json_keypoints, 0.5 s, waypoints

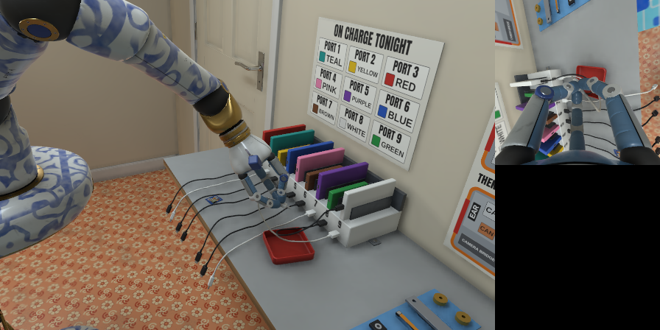R 564 -249 943, 43 -41 -80, -56 57 -59, 2, tips 0 -5 145, 10 4 146, -11 5 147. Base. Camera 198 -784 1367, 42 77 -47, 89 -46 4
{"arm": {"points": [512.5, -199.6, 1039.1, 570.4, -255.4, 949.3, 557.8, -242.6, 936.0], "thumb": [0.0, -5.2, 145.1], "index": [9.8, 4.0, 146.1], "middle": [-10.6, 4.8, 146.7]}, "base": [0.0, 0.0, 0.000]}

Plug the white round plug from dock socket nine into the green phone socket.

{"arm": {"points": [529.3, -200.8, 1012.9, 616.2, -233.9, 936.3, 603.1, -229.0, 921.9], "thumb": [0.0, -3.7, 144.0], "index": [-7.1, 1.7, 137.8], "middle": [6.3, 0.7, 137.7]}}
